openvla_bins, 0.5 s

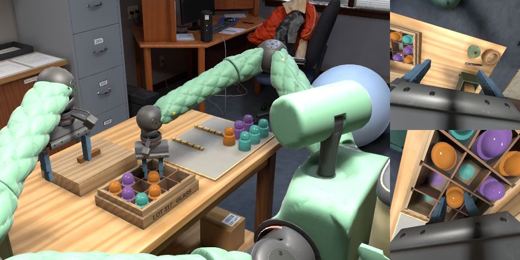R -143 151 1543, 1 90 44, -99 7 -11, 40. L -313 88 1114, 2 90 43, -58 36 -73, 110. Base. Camera 883, -2 -90 -43

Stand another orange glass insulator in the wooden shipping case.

128 128 128 128 128 129 140 128 128 128 128 128 128 255 128 128 128
